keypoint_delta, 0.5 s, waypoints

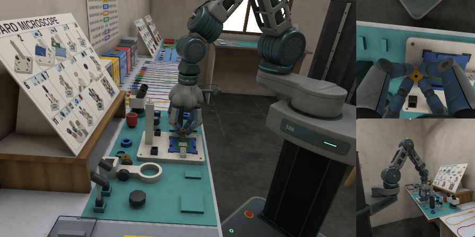R 44 385 725, 0 100 1, -64 0 -77, 19, tips 0 -18 157, 20 0 157, 0 20 156, -18 0 157. Base. Camera 1215, 3 43 90, 100 -7 0

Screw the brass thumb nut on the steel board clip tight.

R499499500501500463503500533t500519490i473500483m500473484r528500483 B500500500
